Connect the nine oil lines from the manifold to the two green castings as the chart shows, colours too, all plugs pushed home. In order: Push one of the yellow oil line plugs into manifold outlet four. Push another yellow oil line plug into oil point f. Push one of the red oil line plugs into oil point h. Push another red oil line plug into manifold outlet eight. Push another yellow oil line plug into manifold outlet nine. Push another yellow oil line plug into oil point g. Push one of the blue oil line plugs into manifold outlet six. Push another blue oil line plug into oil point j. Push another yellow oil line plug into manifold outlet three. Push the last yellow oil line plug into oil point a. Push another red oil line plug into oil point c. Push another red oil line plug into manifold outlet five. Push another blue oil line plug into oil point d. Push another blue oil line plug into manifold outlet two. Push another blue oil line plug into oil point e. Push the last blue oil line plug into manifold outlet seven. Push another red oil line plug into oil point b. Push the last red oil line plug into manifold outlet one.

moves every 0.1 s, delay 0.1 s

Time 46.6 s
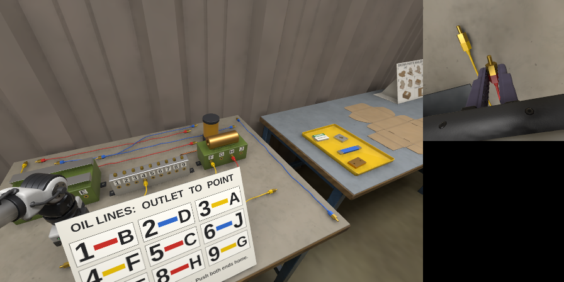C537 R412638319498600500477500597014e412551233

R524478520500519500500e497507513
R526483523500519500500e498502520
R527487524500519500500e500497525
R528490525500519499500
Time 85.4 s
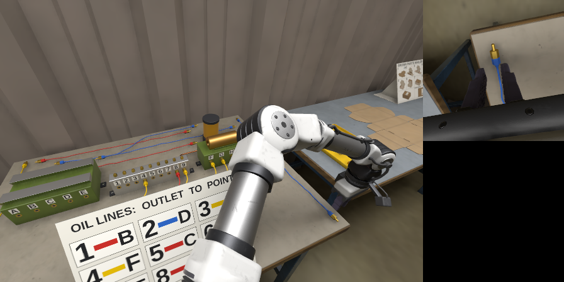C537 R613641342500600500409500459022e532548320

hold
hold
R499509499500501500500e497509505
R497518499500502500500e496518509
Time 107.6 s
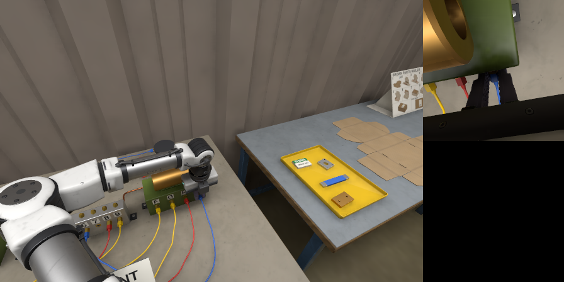C537 R494645356496600509592500538014e425573296

R498500505
R499500502
R501500498
Re500495499
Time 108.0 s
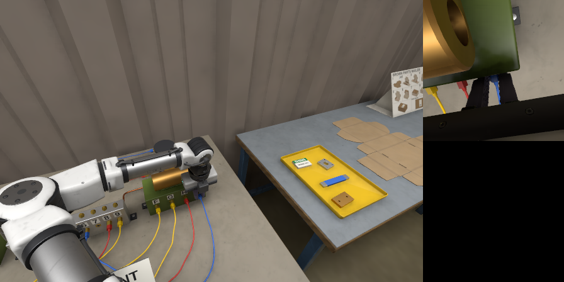C537 R494645356496599509592500538014e425573296

hold
hold
hold
R500499499500500500510
R500499499499500500508
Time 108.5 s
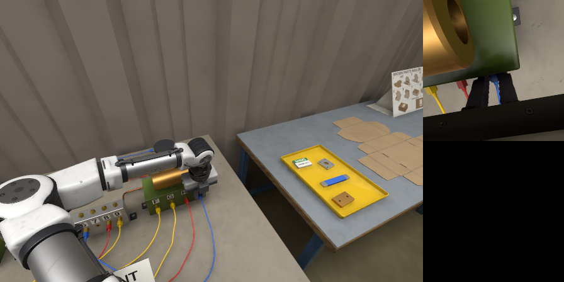C537 R494644356496599510592500539014e425571296

hold
R500499500500500500500
R500500500
hold
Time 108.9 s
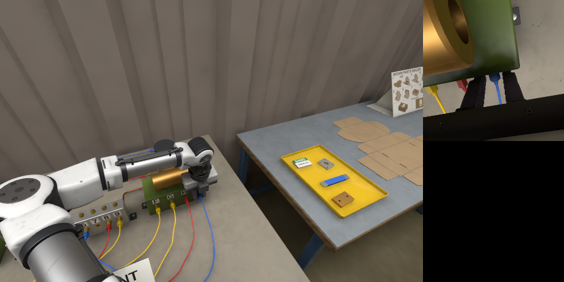C537 R494644356496599510592500539022e425571296

hold
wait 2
R500487498
R500473497500499500500
R498460496500494500500
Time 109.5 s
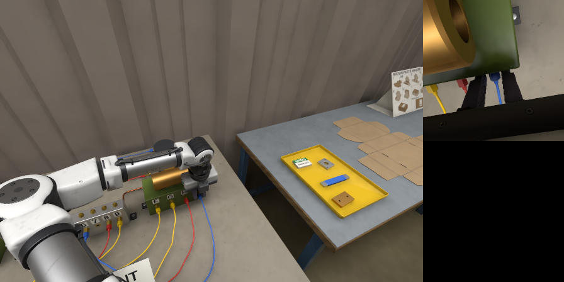C537 R494641355496599510592500539022e425569295

R497452496500488500500e500473493
R495447496499485500500e501469492
R494447495499484499500e501470490
R490448492499483499500
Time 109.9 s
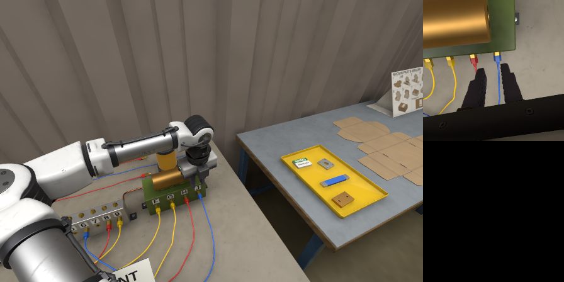C537 R492620354494599509584500554022e425557291

R486451487499483500500
R479458480500483500500
R472465473500483499500e487482462
R467473467499483499500e485485455
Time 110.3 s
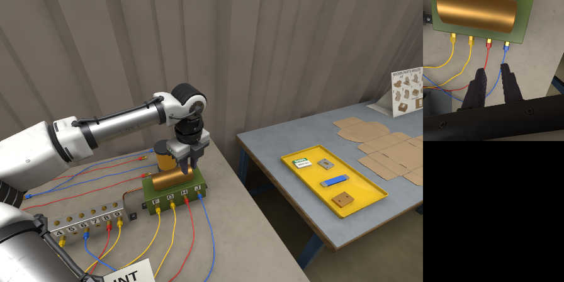C537 R485600347493600507567499574022e421547279

R464481464499483500500
R462488463499483500500
R461493462499483499500
R461496461499482499500e490502444
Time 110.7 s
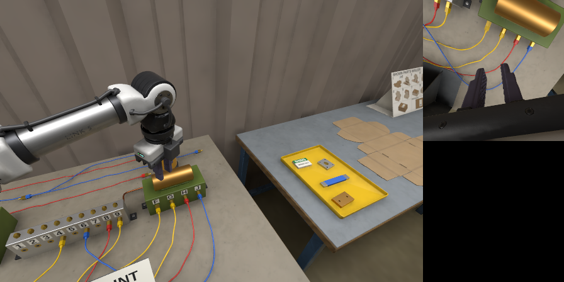C537 R469592331493600505546499589022e415546257

R461498461499482500500
R462499461500483500500
R462501461500484499500
R461501461499483499500e504509445
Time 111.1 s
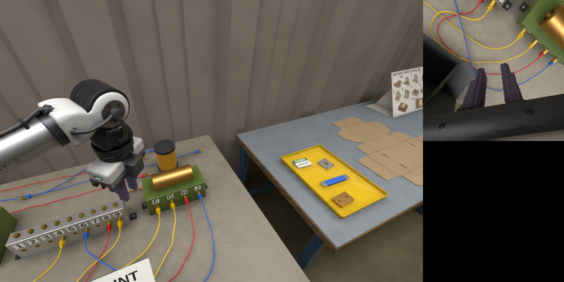C537 R452591314493600503522499598022e413549232

R461500461499483500500e508508447
R462501462500483500500e510511449
R462502462500483499500e518501449
R461502461499483499500e524492450
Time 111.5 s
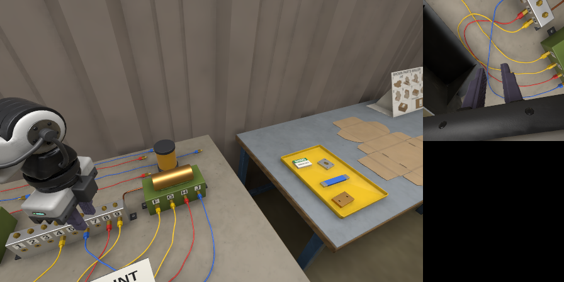C537 R435591298494600501496498600022e418552209

R462503461499483500500e523498456
R463505463500483500500e519508462
R465508465500484500500e517511468
R472509472500490500500e514508477
